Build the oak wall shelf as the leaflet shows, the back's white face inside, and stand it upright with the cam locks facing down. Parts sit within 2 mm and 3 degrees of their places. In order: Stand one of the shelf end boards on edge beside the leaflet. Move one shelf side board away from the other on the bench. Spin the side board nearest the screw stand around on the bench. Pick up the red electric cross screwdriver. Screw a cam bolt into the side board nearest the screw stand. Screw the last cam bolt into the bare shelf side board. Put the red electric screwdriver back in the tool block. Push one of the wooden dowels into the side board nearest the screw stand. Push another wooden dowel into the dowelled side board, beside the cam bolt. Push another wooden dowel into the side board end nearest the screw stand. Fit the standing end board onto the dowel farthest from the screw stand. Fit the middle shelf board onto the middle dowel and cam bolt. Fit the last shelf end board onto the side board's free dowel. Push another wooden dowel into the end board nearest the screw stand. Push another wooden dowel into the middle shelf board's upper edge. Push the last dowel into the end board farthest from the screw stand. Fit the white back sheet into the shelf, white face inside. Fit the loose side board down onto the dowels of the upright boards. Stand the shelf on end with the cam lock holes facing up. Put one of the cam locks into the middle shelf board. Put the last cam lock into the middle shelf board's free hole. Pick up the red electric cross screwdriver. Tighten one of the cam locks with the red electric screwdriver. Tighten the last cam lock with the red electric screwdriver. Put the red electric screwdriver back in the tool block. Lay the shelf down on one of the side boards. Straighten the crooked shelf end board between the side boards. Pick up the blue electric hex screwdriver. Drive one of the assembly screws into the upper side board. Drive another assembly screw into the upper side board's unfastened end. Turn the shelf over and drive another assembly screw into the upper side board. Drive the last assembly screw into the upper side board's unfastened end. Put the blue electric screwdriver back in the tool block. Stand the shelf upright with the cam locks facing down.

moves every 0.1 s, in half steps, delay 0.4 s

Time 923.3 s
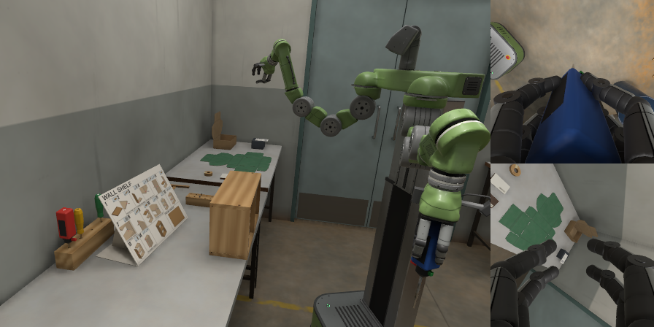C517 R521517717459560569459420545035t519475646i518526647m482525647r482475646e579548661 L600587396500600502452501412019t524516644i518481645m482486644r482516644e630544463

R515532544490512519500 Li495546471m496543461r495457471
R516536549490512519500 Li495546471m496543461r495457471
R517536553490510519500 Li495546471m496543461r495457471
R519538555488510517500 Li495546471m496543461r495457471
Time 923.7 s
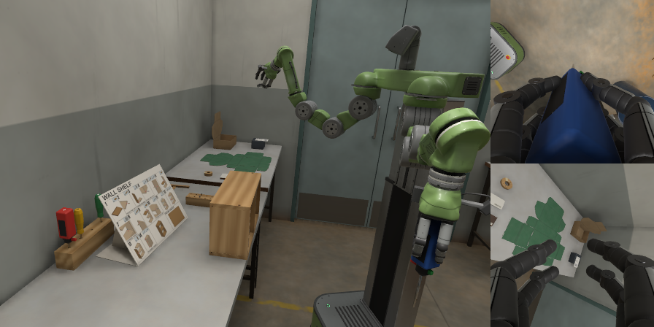C517 R525524730456560567479421557035t519475646i518526647m482525647r482475646e585553669 L600587396500600502452501412019t524516644i518481645m482486644r482516644e630544463

R519542555490510516500 Li495546471m496543461r495457471
R519552562490510519500 Li495546471m496543461r495457471
R521566573486512521500 Li495546471m496543461r495457471
R521566573485514523500 Li495546471m496543461r495457471
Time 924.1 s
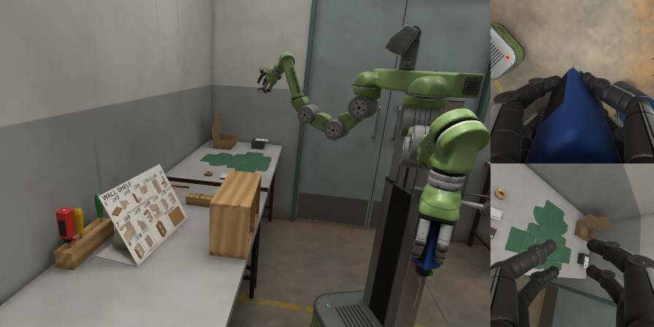C517 R527531740453559566496424565035t519475646i518526647m482525647r482475646e589559674 L599587396500600502452501412019t524516644i518481645m482486644r482516644e630544463

R520564566486512521500 Li495546471m496543461r495457471
R515540544491508515500 Li495546471m496543461r495457471
R508516519 Li495546471m496543461r495457471
Li495546471m496543461r495457471
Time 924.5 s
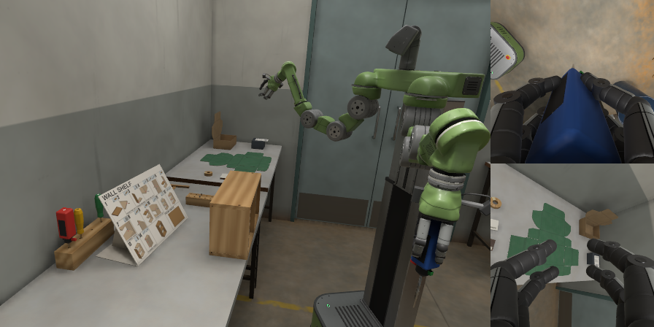C517 R531542753450558565511431571035t519475646i518526647m482525647r482475646e596566679 L600587396500600502452501412019t524516644i518481645m482486644r482516644e630544463

Li495546471m496543461r495457471
Li495546471m496543461r495457471
R503500500 Li495546471m496543461r495457471
Li495546471m496543461r495457471 B501500500
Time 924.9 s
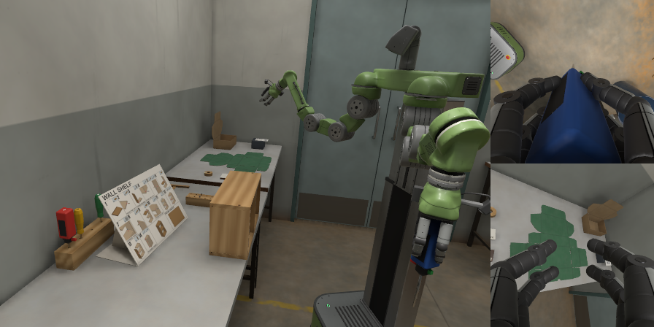C517 R533551763448557564523438575035t519475646i518526647m482525647r482475646e600571682 L600587396500600502452501412019t524516644i518481645m482486644r482516644e630544463

Li495546471m496543461r495457471 B505499497
Li495546471m496543461r495457471 B512498492
Li495546471m496543461r495457471 B521497486
Li495546471m496543461r495457471 B528495482
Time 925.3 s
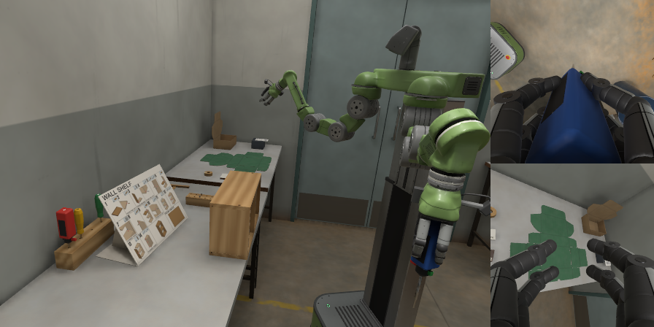C517 R533551762448557564523437575035t519475646i518526647m482525647r482475646e600571682 L599587396500600502452501412019t524516644i518481645m482486644r482516644e630544463

Li495546471m496543461r495457471 B535493478
Li495546471m496543461r495457471 B541492474
Li495546471m496543461r495457471 B546492470
Li495546471m496543461r495457471 B549491468
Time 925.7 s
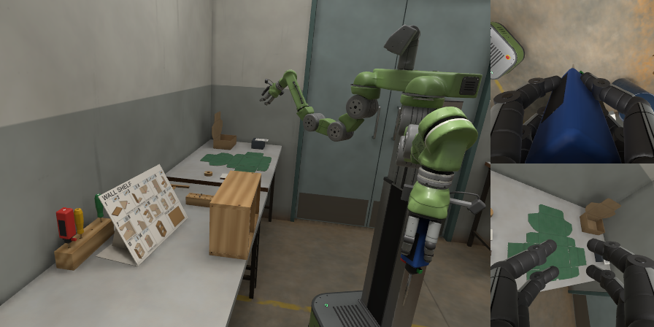C517 R534550765450557565525438574035t519475646i518526647m482525647r482475646e597571684 L592587397499600502450501413019t524516644i518481645m482486644r482516644e622544464

Li495546471m496543461r495457471 B552490466
Li495546471m496543461r495457471 B554489465
Li495546471m496543461r495457471 B555489464
Li495546471m496543461r495457471 B554489465
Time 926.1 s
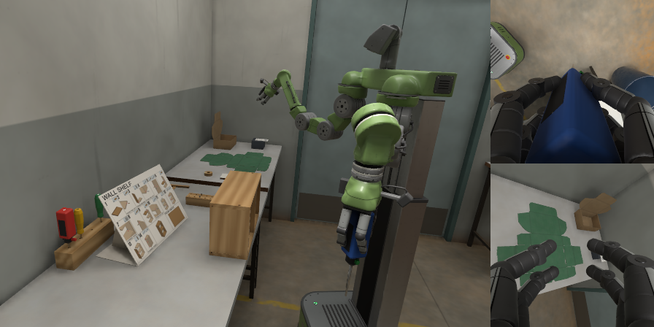C517 R529551775455557568530437572035t519475646i518526647m482525647r482475646e588571690 L559587405500600502443501418019t524516644i518481645m482486644r482516644e596544469

Li495546471m496543461r495457471 B552490466
Li495546471m496543461r495457471 B549491468
Li495546471m496543461r495457471 B545492471
Li495546471m496543461r495457471 B540492474
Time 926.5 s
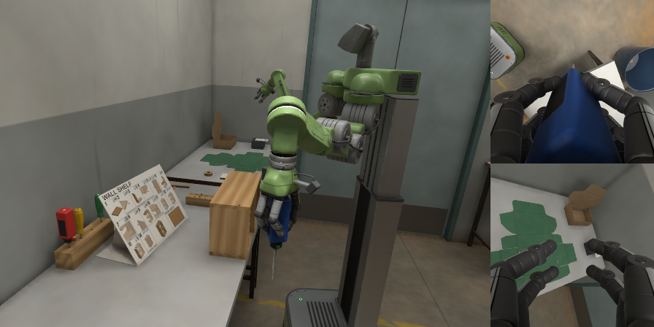C517 R526551790462557573537437568035t519475646i518526647m482525647r482475646e576571699 L518587418500600502435501424019t524516644i518481645m482486644r482516644e561544478

Li495546471m496543461r495457471 B534493478
Li495546471m496543461r495457471 B527495482
Li495546471m496543461r495457471 B520497487
Li495546471m496543461r495457471 B512498492
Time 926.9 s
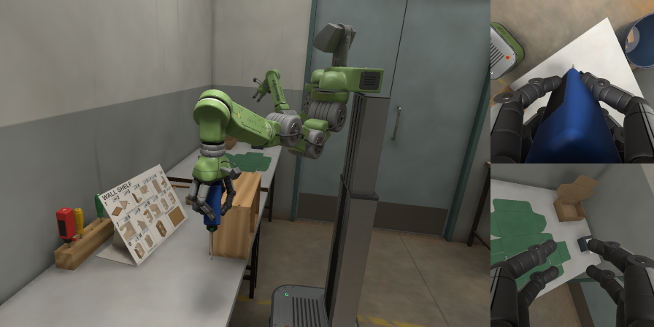C517 R524551804470557576544437565035t519475646i518526647m482525647r482475646e565571708 L480587435500600502428501431019t524516644i518481645m482486644r482516644e529544490

Li495546471m496543461r495457471
Li495546471m496543461r495457471
Li495546471m496543461r495457471
Li495546471m496543461r495457471
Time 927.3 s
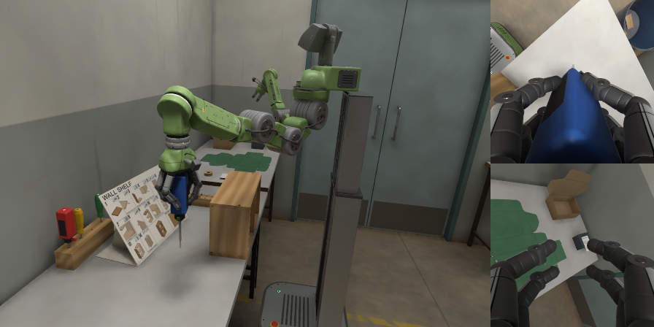C517 R524552813474558578547437562035t519475646i518526647m482525647r482475646e560571714 L459587446500600502424501435019t524516644i518481645m482486644r482516644e512544499

Li495546471m496543461r495457471
Li495546471m496543461r495457471
Li495546471m496543461r495457471
Li495546471m496543461r495457471
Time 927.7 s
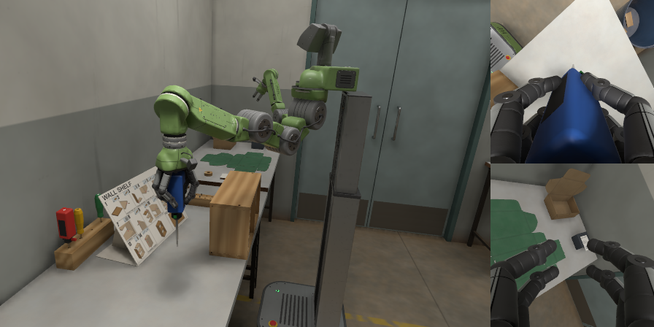C517 R526551813474557578548437562035t519475646i518526647m482525647r482475646e560571715 L459587447500600502424501435019t524516644i518481645m482486644r482516644e510544499

Li495546471m496543461r495457471
Li495546471m496543461r495457471
L501498507500502500500i495546471m496543461r495457471
L487502534501508502500i495546471m496543461r495457471
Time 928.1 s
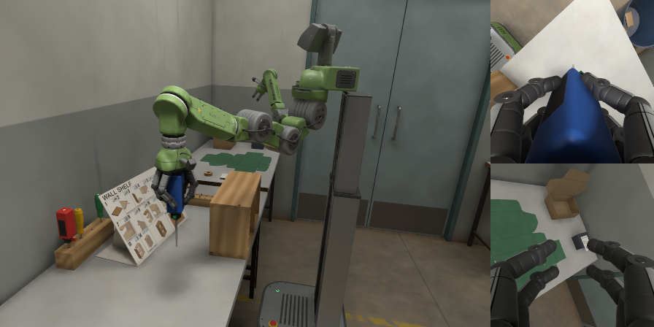C517 R524551813474557578547437562035t519475646i518526647m482525647r482475646e559571715 L458587447500600502424501435019t524516644i518481645m482486644r482516644e510544499

L474506557501516502500i495546471m496543461r495457471
L474506563501516502500i495546471m496543461r495457471
L478502559503516500500i495546471m496543461r495457471
L482502561503516500500i495546471m496543461r495457471
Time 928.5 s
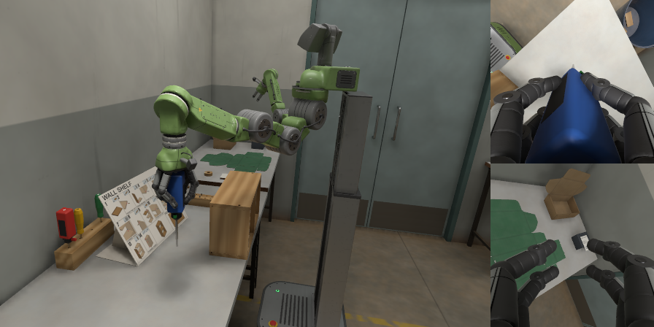C517 R525551813474557578548437562035t519475646i518526647m482525647r482475646e559571715 L458587447500600502424501435019t524516644i518481645m482486644r482516644e510545500

L483506571503520500500i495546471m496543461r495457471
L481508588504524502500i495546471m496543461r495457471
L480508602506526501500i495546471m496543461r495457471
L482508610506528501500i495546471m496543461r495457471
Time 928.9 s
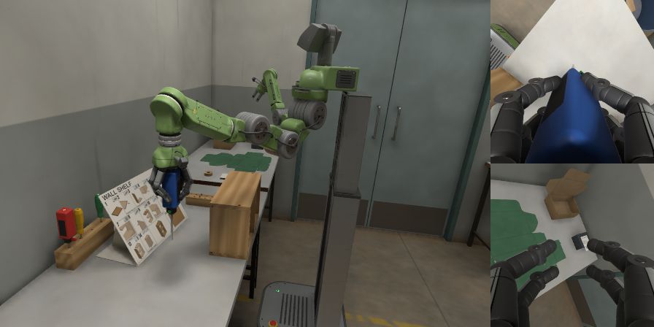C517 R525551813474557578547437562035t519475646i518526647m482525647r482475646e559571715 L452589460500600503417501444019t524516644i518481645m482486644r482516644e508548506

Re497498500 L484508614504528502500i495546471m496543461r495457471e501526556
L489510610504526502500i495546471m496543461r495457471
L494510600506524501500i495546471m496543461r495457471
L498504579506520501500i495546471m496543461r495457471
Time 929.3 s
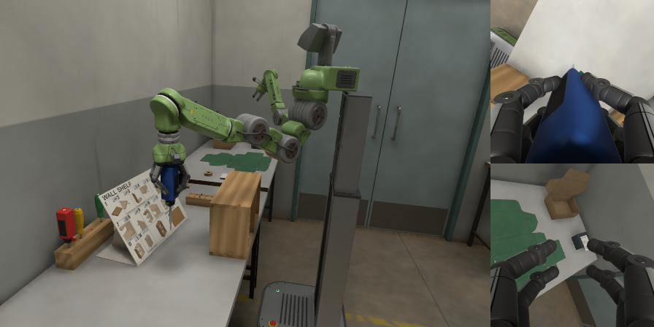C517 R525551813474557578548437562035t519475646i518526647m482525647r482475646e559571715 L447591477499600505409502459019t524516644i518481645m482486644r482516644e509551516

R503498497 L498504561503516500500i495546471m496543461r495457471
L499506562503514500500i495546471m496543461r495457471
L499508575503516500500i495546471m496543461r495457471
L499510591503520503500i495546471m496543461r495457471
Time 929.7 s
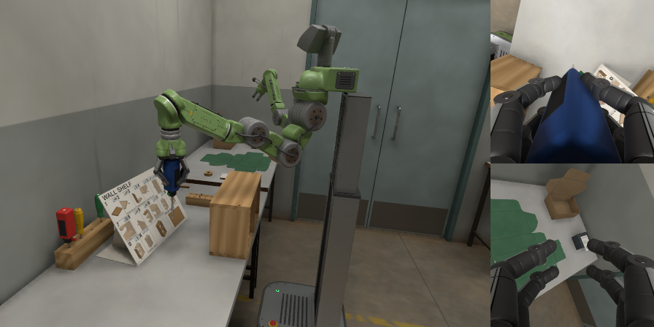C517 R525551813474557578547437562035t519475646i518526647m482525647r482475646e559571715 L444594501499600508403501478019t524516644i518481645m482486644r482516644e510556528

L500512595503522503500i495546472m496543461r495457472
L502510578501518502500i495546471m496543461r495457471
L502506560503514500500i495546471m496543461r495457471
L504506562503514500500i495546471m496543461r495457471
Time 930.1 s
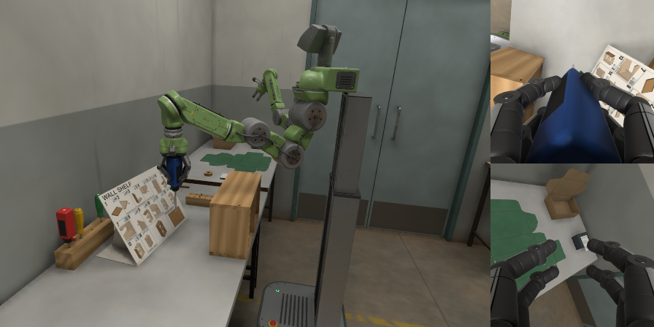C517 R525551813474557578547437562035t519475646i518526647m482525647r482475646e559571715 L444596516500600509401501489019t524516644i518481645m482486644r482516644e512557535

L504510574501518502500i495546471m496543461r495457471
L505514589501520502500i495546471m496543461r495457471
L506514590501520502500i495546471m496543461r495457471
L507510572501516502500i495546471m496543461r495457471
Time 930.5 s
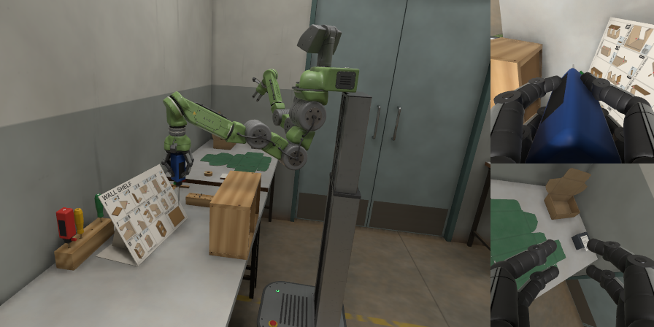C517 R525552814474557578548438562035t519475646i518526647m482525647r482475646e559571715 L443598534500599510400499503019t524516644i518481645m482486644r482516644e515561543

L507508556501512502500i495546471m496543461r495457471
L509510562501514502500i495546471m496543461r495457471
L511512576501518502500i495546471m496543461r495457471
L512516588501520502500i495546471m496543461r495457471
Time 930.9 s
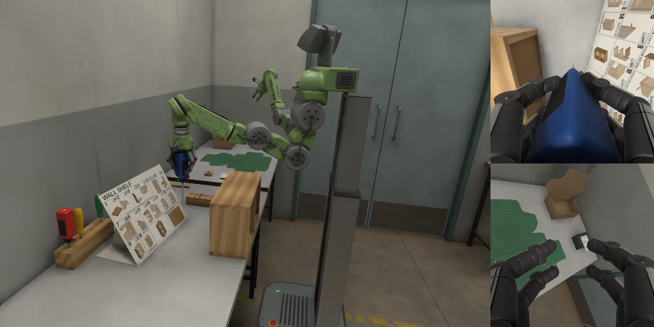C517 R525551813474557578548437562035t519475646i518526647m482525647r482475646e559571715 L444601552500599510401498517019t524516644i518481645m482486644r482516644e516564551

L514516587500520503500i495546471m496543461r495457471
L513512570500516503500i495546471m496543461r495457472
L510506554501512502500i495546471m496543461r495457472
L512510560501514502500i495546471m496543461r495457471
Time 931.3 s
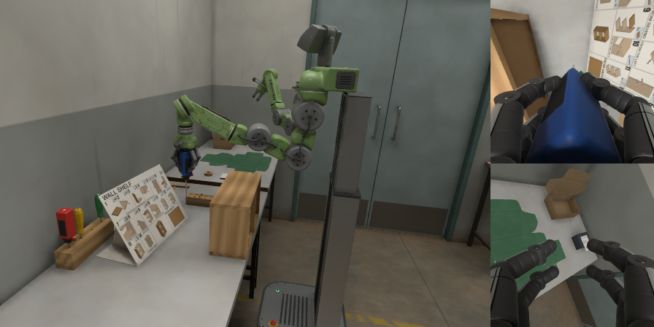C517 R525551813474557578548437562035t519475646i518526647m482525647r482475646e559571715 L445604567500599511404497528019t524516644i518481645m482486644r482516644e518567557

L517514571501516502500i495546471m496543461r495457471
L517514566501514502500i495546471m496543461r495457472
L514510555500512503500i495546471m496543461r495457472
L514512558500514503500i495546471m496543461r495457472
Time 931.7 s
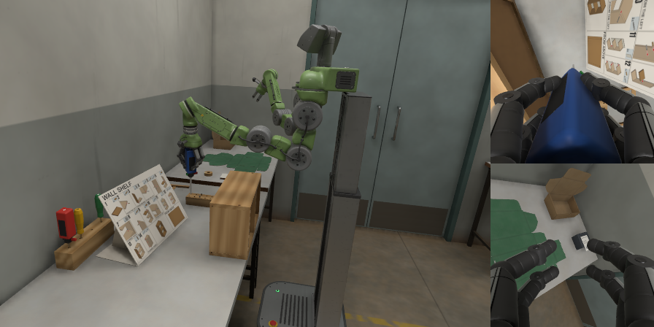C517 R525552814474558578548438562035t519475646i518526647m482525647r482475646e559571715 L447607583500600510408496540019t524516644i518481645m482486644r482516644e519570563

L515514565498516501500i495546471m496543461r495457471
L516514567500516500500i495546471m496543461r495457472
L513514564500514503500i495546471m496543461r495457472
L512514560500514503500i495546471m496543461r495457472
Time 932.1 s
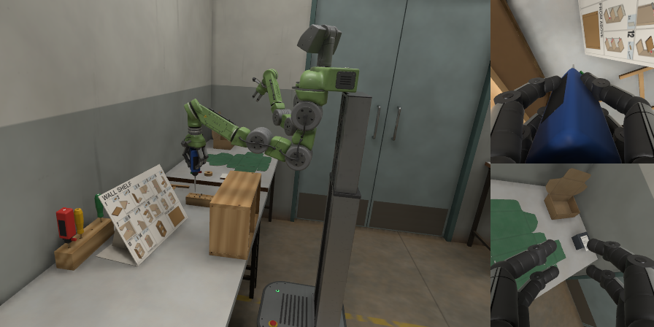C517 R525552813474557578547438562035t519475646i518526647m482525647r482475646e559571715 L450611597500600510413495549019t524516644i518481645m482486644r482516644e520572568

L513514557498514501500i495546471m496543461r495457472
L513518564498516501500i495546471m496543461r495457472
L514522568498516501500i495546471m496543461r495457472
L511518561498514501500i495546471m496543461r495457472
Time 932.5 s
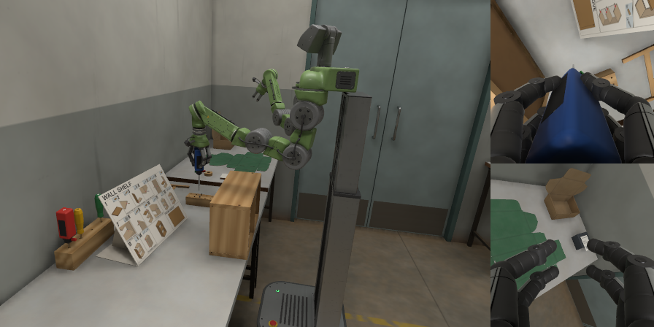C517 R525552814474557578547438562035t519475646i518526647m482525647r482475646e559571715 L452615612500600509419495559019t524516644i518481645m482486644r482516644e519575575

L509516552498512501500i495546471m496543461r495457472
L508522561498514501500i495546471m496543461r495457472
L508526571496518501500i495546471m496543461r495457472
L506522562496516501500i495546471m496543461r495457472
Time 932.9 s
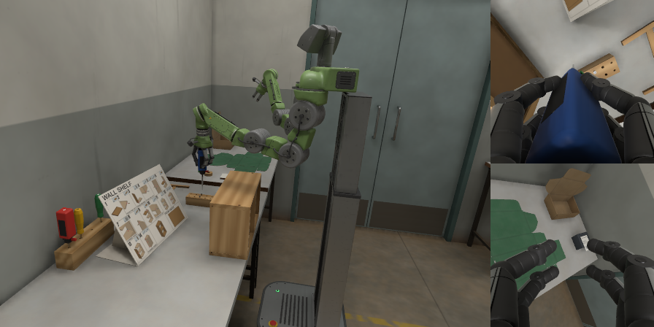C517 R525551813474557578548437562035t519475646i518526647m482525647r482475646e559571715 L455619626501600507427496568019t524516644i518481645m482486644r482516644e518576582

L502520550498512501500i495546471m496543461r495457472
L497522547498512501500i495546471m496543461r495457472
L494522546496512501500i495546471m496543461r495457472
L496512529498508501500i495546471m496543461r495457472
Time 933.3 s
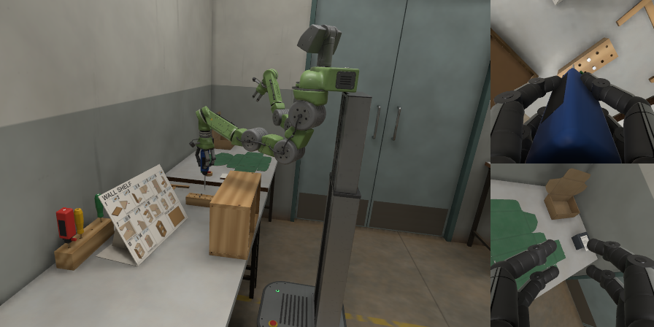C517 R525551813474557578548437562035t519475646i518526647m482525647r482475646e559571715 L456625640501600504435498576019t524516644i518481645m482486644r482516644e515576591

Li495546471m496543461r495457472
L502496496i495546471m496543461r495457472
Li495546471m496543461r495457472
Li495546471m496543461r495457472
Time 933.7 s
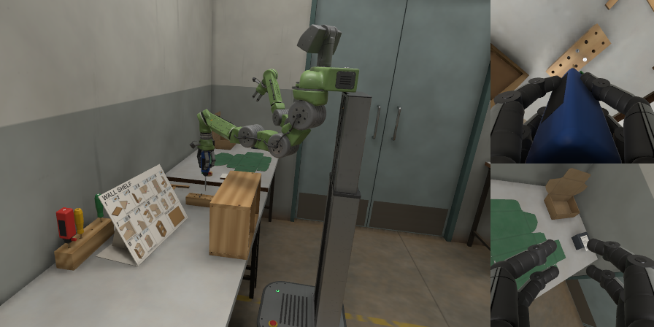C517 R525551813474557578548437562035t519475646i518526647m482525647r482475646e559571715 L455631651502600500442501582019t524516644i518481645m482486644r482516644e512574600

Li495546471m496543461r495457472
L501498494i495546471m496543461r495457472
L499498493i495546471m496543461r495457472
Li495546471m496543461r495457472
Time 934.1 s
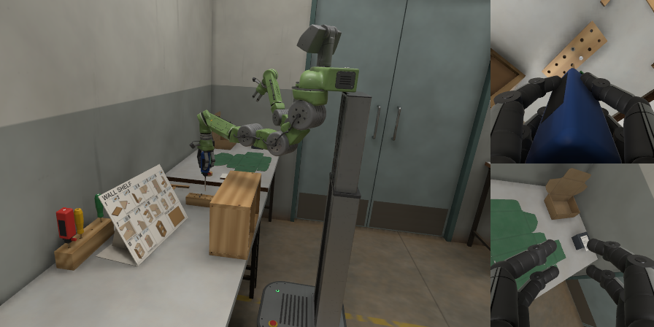C517 R525551813474557578548438562035t519475646i518526647m482525647r482475646e559571715 L455631653501600500444500583019t524516644i518481645m482486644r482516644e512574600

L502496496i495546471m496543461r495457472
Li495546471m496543461r495457472
Li495546471m496543461r495457472
L499498496i495546471m496543461r495457472
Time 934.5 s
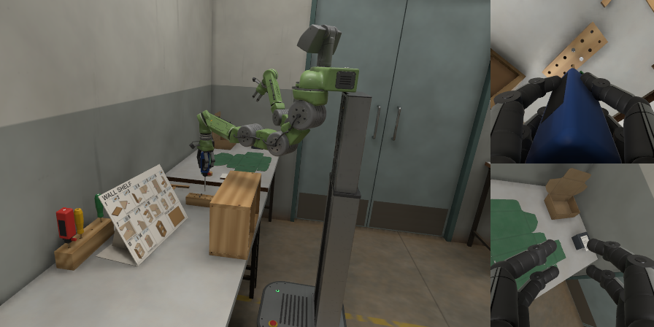C517 R525552814474558578547438562035t519475646i518526647m482525647r482475646e559571715 L454631652501600500443500582019t524516644i518481645m482486644r482516644e511575600

L492502491i495546471m496543461r495457472
L486506486i495546471m496543461r495457472
L483508483498500501500i495546471m496543461r495457472
L483508483i495546471m496543461r495457472
L482508484i495546471m496543461r495457472
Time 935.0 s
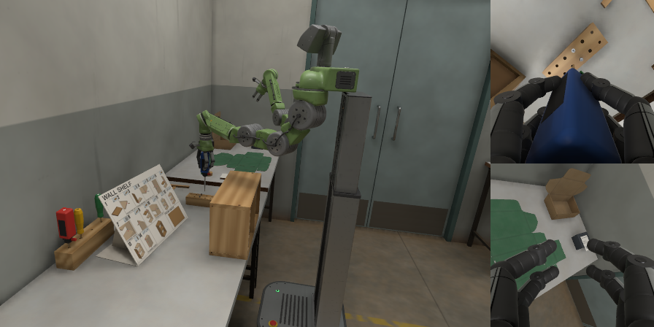C517 R525552813474557578548438562035t519475646i518526647m482525647r482475646e559571715 L454632652501600500443500583019t524516644i518481645m482486644r482516644e511575600

L486506486i495546471m496543461r495457472
L494500492i495546471m496543461r495457472
Li495546471m496543461r495457472
Li495546471m496543461r495457472
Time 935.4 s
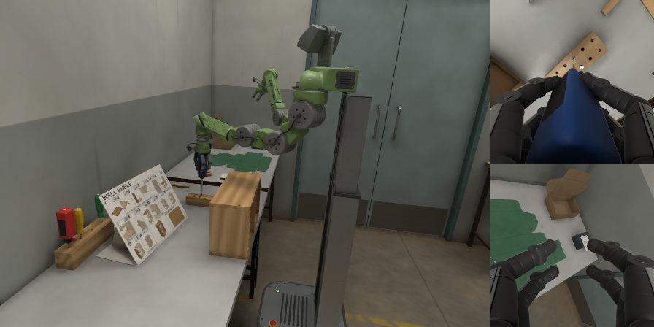C517 R525552813474557578547438562035t519475646i518526647m482525647r482475646e559571715 L450634649501600500444501583019t524516644i518481645m482486644r482516644e509575599

Li495546471m496543461r495457472
Li495546471m496543461r495457472
Li495546471m496543461r495457472
L503500497i495546471m496543461r495457472
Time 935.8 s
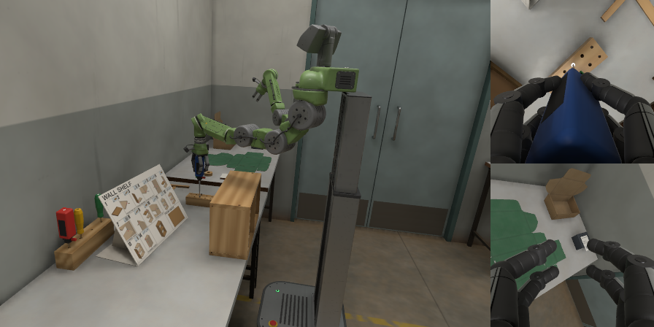C517 R525552814474557578548438562035t519475646i518526647m482525647r482475646e559571715 L448635648501600500444501583019t524516644i518481645m482486644r482516644e508575599

L503504497i495546471m496543461r495457472
L503504497i495546471m496543461r495457472
L503504497i495546471m496543461r495457472
L503504497i495546471m496544461r495457472
L503506495i495546471m496543461r495457472
L503508495i495546471m496543461r495457472
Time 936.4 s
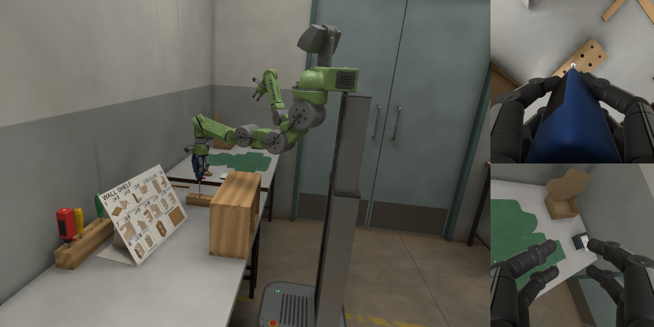C517 R525552813474557578547438562035t519475646i518526647m482525647r482475646e559571715 L448636648501600500444501583019t524516644i518481645m482486644r482516644e508575599

Li495546471m496543461r495457472
Li495546471m496543461r495457472
Li495546471m496543461r495457472
Li495546471m496543461r495457472
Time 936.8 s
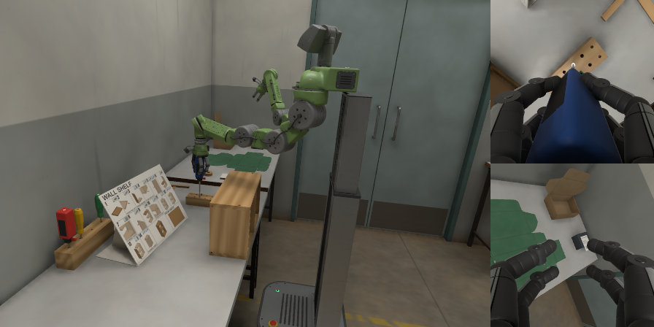C517 R525551813474557578548438562035t519475646i518526647m482525647r482475646e559571715 L448637648501600500444501583019t524516644i518481645m482486644r482516644e508575599

Li495546471m496543461r495457472
Li495546471m496543461r495457472
Li495546471m496543461r495457472
L503494497i495546471m496543461r495457472
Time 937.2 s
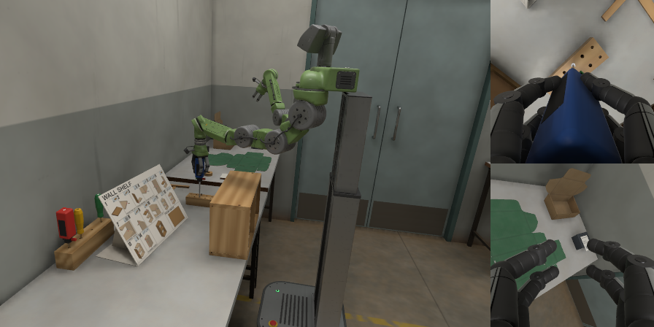C517 R525552813474557578548438562035t519475646i518526647m482525647r482475646e559571715 L448637648501600500444501583019t524516644i518481645m482486644r482516644e508576599

L503476497i495546471m496543461r495457472
L502456496i495546471m496543461r495457472
L503446497i495546471m496543461r495457472
L505446496i495546471m496543461r495457472
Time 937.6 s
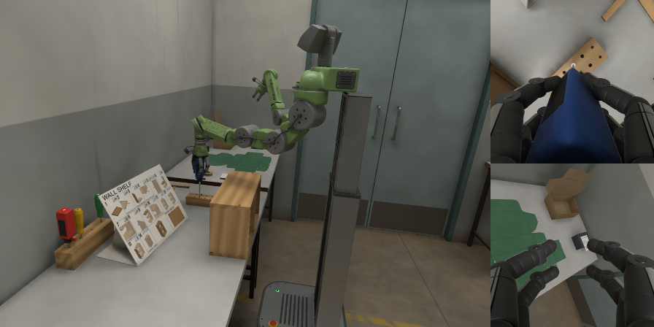C517 R525552813474557578548438562035t519475646i518526647m482525647r482475646e559571715 L448637648501600500444501583019t524516644i518481645m482486644r482516644e508576599

L503444497i495546471m496543461r495457472
L502446499500498500500i495546471m496543461r495457472
L504446505499496498500i495546471m496543461r495457472
L506442508499494498500i495546471m496543461r495457472
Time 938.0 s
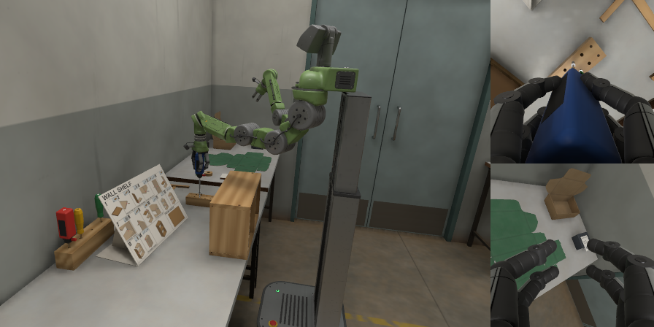C517 R525552814474557578547438562035t519475646i518526647m482525647r482475646e559571715 L448631648501600500444501583019t524516644i518481645m482486644r482516644e508573599

L507432512500492500500i495546471m496543461r495457472
L509430514500492500500i495546471m496543461r495457472
L508442509500494500500i495546471m496543461r495457472
L505452506500494500500i495546471m496543461r495457472
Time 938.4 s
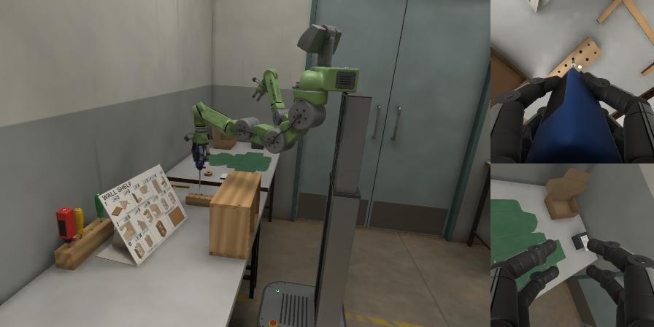C517 R525551813474557578548438562035t519475646i518526647m482525647r482475646e559571715 L448620648501600499442501582019t524516644i518481645m482486644r482516644e507566600

L504450505498494501500i495546471m496543461r495457472
L504450505498494501500i495546471m496543461r495457472
L504470502i495546471m496543461r495457472
Li495546471m496543461r495457472
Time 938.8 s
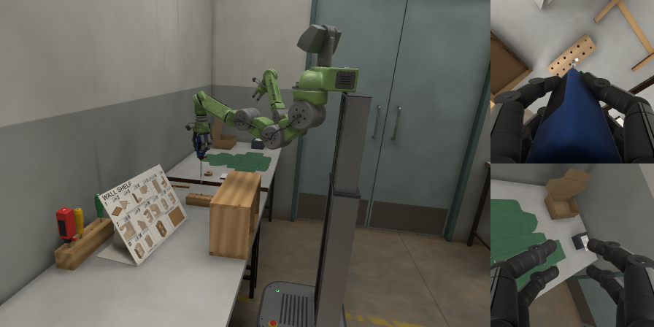C517 R525552814474557578548438562035t519475646i518526647m482525647r482475646e559571715 L449607652501600499438502578019t524516644i518481645m482486644r482516644e507556602

Li495546471m496543461r495457472
Li495546471m496543461r495457472
Li495546471m496543461r495457472 B498500500
Li495546471m496543461r495457472 B492500500
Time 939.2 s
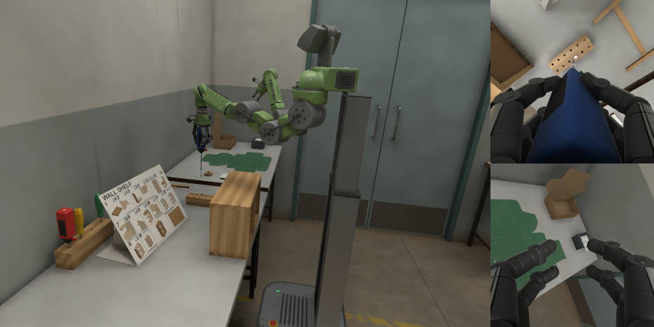C517 R525552814474557578547438562035t519475646i518526647m482525647r482475646e559571715 L449599653501600498435502576019t524516644i518481645m482486644r482516644e506549604

Li495546471m496543461r495457472 B481501500
Li495546471m496543461r495457472 B469501500
Li495546471m496543461r495457472 B458502500
Li495546471m496543461r495457472 B449502500
Li495546471m496543461r495457472 B442503500
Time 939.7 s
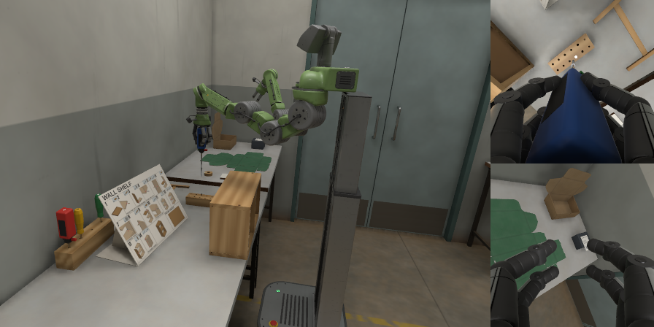C517 R525552813474558578547437562035t519475646i518526647m482525647r482475646e561571714 L450599653501600498435502576019t524516644i518481645m482487644r482516644e508549603

Li495546471m496543461r495457472 B438502501
Li495546471m496543461r495457472 B435502501
Li495546471m496543461r495457472 B434503500
Li495546471m496543461r495457472 B435503500
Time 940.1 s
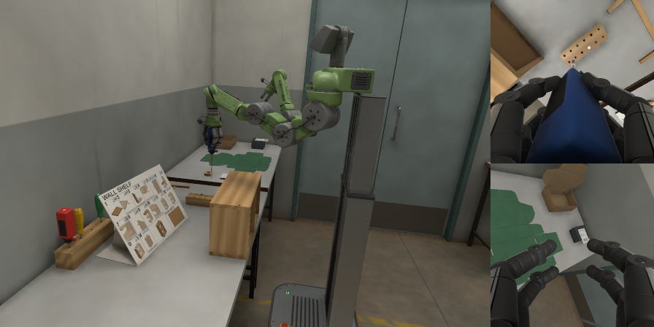C517 R542552809474557578547437562035t519475646i518526647m482525647r482475646e578571710 L467599649501600498435502576019t524516644i518481645m482487644r482516644e525549599

Li495546471m496543461r495457472 B438502500
Li495546471m496543461r495457472 B443502500
Li495546471m496543461r495457472 B449502500
L499498498i495546471m496543461r495457472 B458502500
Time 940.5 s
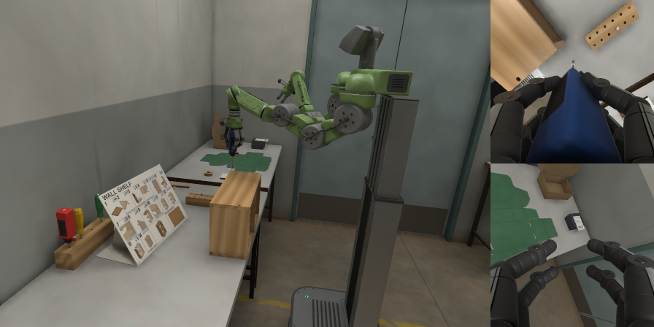C517 R569552803474557578547438562035t519475646i518526647m482525647r482475646e604571704 L494599643501600498435502576019t524516644i518481645m482487644r482516644e551549593

Li495546471m496543461r495457472 B469501500
Li495546471m496543461r495457472 B480501500
Li495546471m496543461r495457472
Li495546471m496543461r495457472
